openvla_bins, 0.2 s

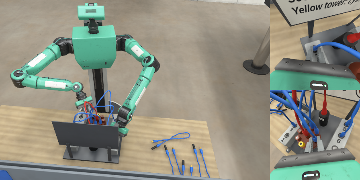R -300 173 1423, 39 92 4, -81 36 -46, 15. L -134 332 1332, -36 92 15, -84 -39 38, 15. Base. Camera 1219, 4 -75 -66

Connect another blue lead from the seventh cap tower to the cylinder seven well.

128 129 128 128 128 128 0 129 122 123 128 128 128 0 128 128 128
